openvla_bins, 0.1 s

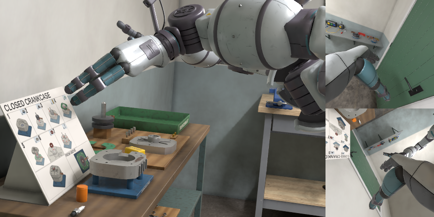R -116 -232 1628, -81 -34 -48, 25 54 -80, 119, tips 21 -14 152, 30 130 154, 6 130 154. L -152 -47 1031, -82 53 23, 15 -19 97, 119, tips 21 14 152, 30 -130 154, 6 -130 154. Base. Camera 1380, 7 -98 -17

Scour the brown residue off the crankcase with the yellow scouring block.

122 132 135 111 141 113 255 128 128 128 128 128 128 128 128 128 128 128 128 128 128 128 255 128 128 128 128 128 128 128 128 128 128 128 128
